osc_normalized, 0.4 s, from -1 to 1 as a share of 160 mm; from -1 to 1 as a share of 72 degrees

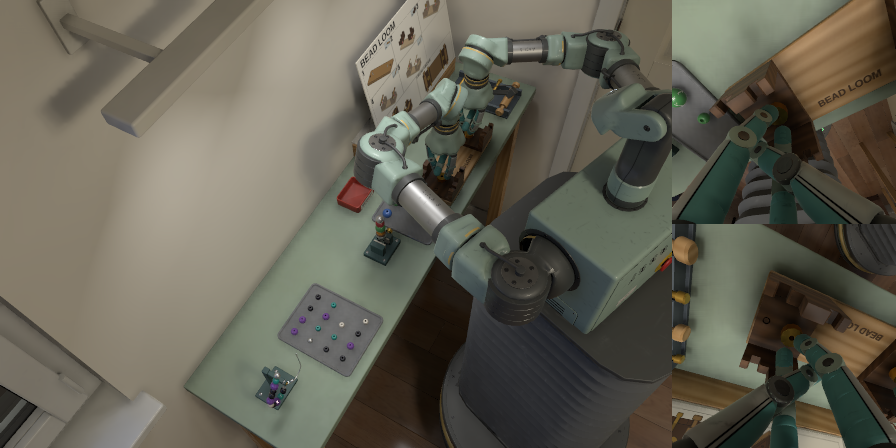R 541 -217 73, 0 0 -100, -23 97 0, 30, tips 0 34 129, 7 16 154, -15 9 155. L 485 -61 72, -1 0 -100, 29 -96 0, 30, tips 0 -34 130, 10 -9 154, -17 -12 156. Base. Camera -197 658 1309, 49 -27 -83, -62 -78 -11

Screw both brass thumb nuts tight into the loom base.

[0.036, 0.042, -0.003, 0.002, 0.001, 0.690, 0.58, 0.000, 0.000, 0.000, 0.009, -0.014, 0.006, 0.000, 0.000, 0.000, 0.027, 0.044, -0.001, 0.000, 0.000, 0.678, 0.58, 0.000, 0.000, 0.000, 0.002, -0.009, 0.005, 0.015, 0.022, -0.007, 0.000, 0.000, 0.000]
